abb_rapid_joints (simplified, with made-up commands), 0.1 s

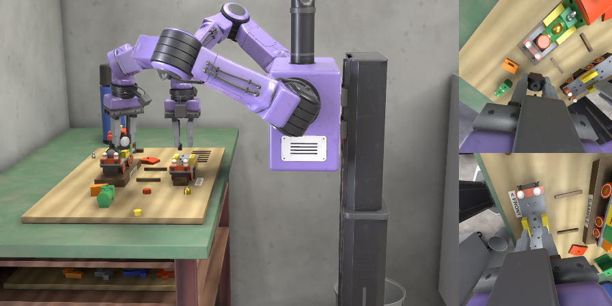R joints 134 31 58 122 -37 -80 5, 380 -76 121, 0 0 -100, 100 3 0, 27. L joints 122 24 66 93 -39 -84 36, 522 41 155, 11 -12 -99, -76 -65 0, 32. Torso joints 705. Base. Camera 53 1684 526, 11 -96 -24, -99 -11 -2
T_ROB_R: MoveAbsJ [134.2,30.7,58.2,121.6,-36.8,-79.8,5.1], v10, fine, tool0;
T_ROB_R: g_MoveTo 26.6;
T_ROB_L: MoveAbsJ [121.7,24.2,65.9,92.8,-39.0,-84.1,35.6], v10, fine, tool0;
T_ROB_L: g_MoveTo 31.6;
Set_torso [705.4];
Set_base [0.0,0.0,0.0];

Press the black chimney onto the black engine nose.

T_ROB_R: MoveAbsJ [135.8,42.4,52.8,124.4,-39.7,-84.0,-0.8], v500, fine, tool0;
T_ROB_L: MoveAbsJ [122.1,25.6,69.3,99.7,-38.9,-84.5,30.5], v300, fine, tool0;
T_ROB_L: g_MoveTo 1.0;
Set_base [0.2,0.0,0.0];
